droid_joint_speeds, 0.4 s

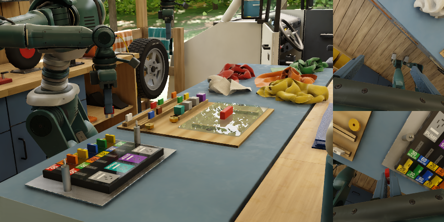R joints 96 111 -102 127 -95 86 0, 251 -457 110, 0 1 -100, 28 -96 -1, 8. L joints -30 126 30 110 117 -76 34, 411 325 234, 0 0 -100, 0 -100 0, 110. Torso joints 438. Base. Camera 467 -1590 435, -4 96 -29, 100 3 -3

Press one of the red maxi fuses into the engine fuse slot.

[-0.02, 0.29, 0.11, -0.56, 0.04, 0.04, -0.16, 1.00, 0.03, 0.01, 0.01, -0.02, 0.03, -0.04, -0.01, 0.00, -0.017, 0.000, 0.000, 0.000]
